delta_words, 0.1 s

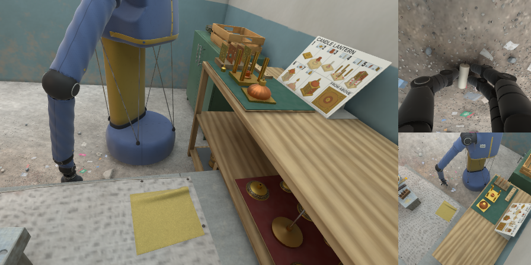R -588 1167 803, -7 99 13, -99 -5 -14, 21, tips 0 -24 177, 15 22 179, -15 17 178. Camera 1191, 10 59 80, 99 -16 0

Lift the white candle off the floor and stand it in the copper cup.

R right 2 down 4 tipaway 0 close 19t500510497i500489497m500492497
